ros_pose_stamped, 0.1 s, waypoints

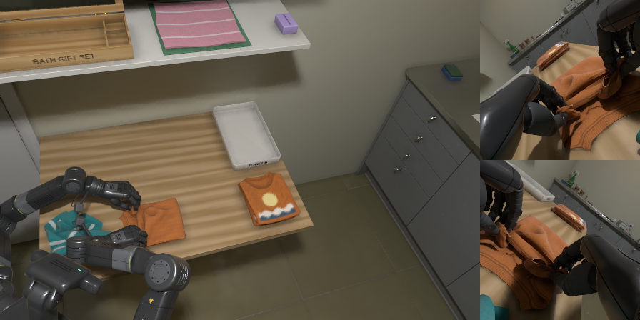R 500 79 41, 38 -11 -92, 81 -44 38, 0, tips 16 44 123, 23 56 125, 5 55 125, -12 51 121, -28 53 109. L 584 180 40, 18 -35 -92, -59 71 -38, 1, tips 15 -43 123, 21 -59 126, 4 -57 125, -12 -52 122, -27 -54 109. Base. Camera 113 -450 1244, 57 28 -77, 53 -84 9
right_pose: {position: {x: 0.5004, y: 0.0791, z: 0.0408}, orientation: {x: 0.839, y: 0.507, z: 0.137, w: 0.146}}
right_gripper: {position: 0.0000}
right_thumb: {thumb_x: 0.0161, thumb_y: 0.0435, thumb_z: 0.1228}
right_index: {index_x: 0.0232, index_y: 0.0562, index_z: 0.1255}
right_middle: {middle_x: 0.0046, middle_y: 0.0553, middle_z: 0.1246}
right_ring: {ring_x: -0.0125, ring_y: 0.0506, ring_z: 0.1215}
right_little: {little_x: -0.0280, little_y: 0.0527, little_z: 0.1093}
left_pose: {position: {x: 0.5839, y: 0.1795, z: 0.0404}, orientation: {x: -0.323, y: 0.925, z: -0.197, w: 0.027}}
left_gripper: {position: 0.0006}
left_thumb: {thumb_x: 0.0152, thumb_y: -0.0425, thumb_z: 0.1229}
left_index: {index_x: 0.0213, index_y: -0.0594, index_z: 0.1257}
left_middle: {middle_x: 0.0036, middle_y: -0.0569, middle_z: 0.1248}
left_ring: {ring_x: -0.0124, ring_y: -0.0522, ring_z: 0.1216}
left_little: {little_x: -0.0272, little_y: -0.0542, little_z: 0.1094}
base: {forward: 0.0000, left: 0.0000, turn_left: 0.000}

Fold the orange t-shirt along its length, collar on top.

right_pose: {position: {x: 0.4988, y: 0.0792, z: 0.0392}, orientation: {x: 0.841, y: 0.507, z: 0.133, w: 0.134}}
right_thumb: {thumb_x: 0.0148, thumb_y: 0.0384, thumb_z: 0.1239}
right_index: {index_x: 0.0210, index_y: 0.0564, index_z: 0.1250}
right_middle: {middle_x: 0.0044, middle_y: 0.0574, middle_z: 0.1252}
right_ring: {ring_x: -0.0125, ring_y: 0.0574, ring_z: 0.1215}
right_little: {little_x: -0.0280, little_y: 0.0587, little_z: 0.1093}
left_pose: {position: {x: 0.5835, y: 0.1805, z: 0.0388}, orientation: {x: -0.325, y: 0.927, z: -0.186, w: 0.018}}
left_gripper: {position: 0.0000}
left_thumb: {thumb_x: 0.0153, thumb_y: -0.0378, thumb_z: 0.1236}
left_index: {index_x: 0.0209, index_y: -0.0569, index_z: 0.1248}
left_middle: {middle_x: 0.0042, middle_y: -0.0579, middle_z: 0.1248}
left_ring: {ring_x: -0.0124, ring_y: -0.0585, ring_z: 0.1216}
left_little: {little_x: -0.0273, little_y: -0.0600, little_z: 0.1094}
base: {forward: 0.0001, left: -0.0001, turn_left: 0.000}
